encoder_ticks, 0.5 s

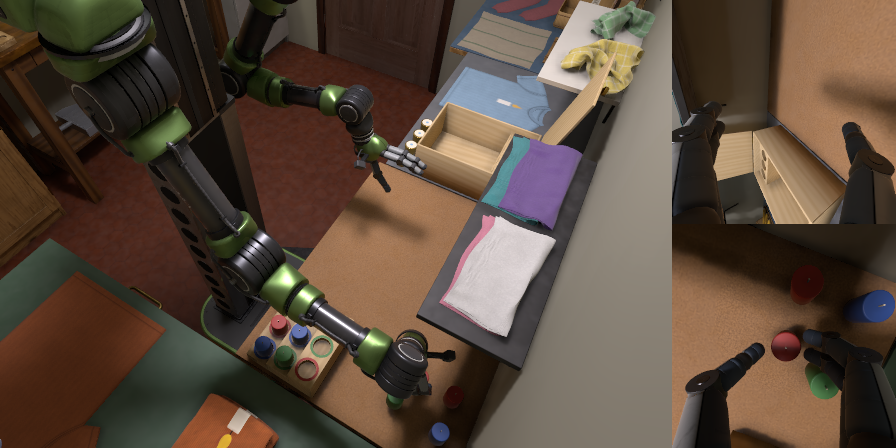R joints 5 23 66 42 -96 55, 635 -190 892, 28 14 -95, 43 -90 0, 42, tips 0 -30 145, 12 29 147, -12 29 147. L joints 4 -37 137 2 -82 -4, 376 213 1001, 84 0 -54, -54 0 -84, 126, tips 0 75 145, 12 -75 147, -12 -74 147. Torso joints 737. Base. Camera 647 -572 1909, -31 50 -81, 86 51 -1
2104,2311,2801,2524,951,2674,42,0,-30,145,12,29,147,-12,29,147,2099,1623,3603,2073,1111,2002,126,0,75,145,12,-75,147,-12,-74,147,737,0,0,2048

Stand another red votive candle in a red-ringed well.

2105,2322,2739,2521,988,2640,50,0,-35,145,12,33,147,-12,33,147,2100,1623,3603,2074,1111,2001,126,0,76,145,12,-74,147,-12,-74,146,737,0,0,2048
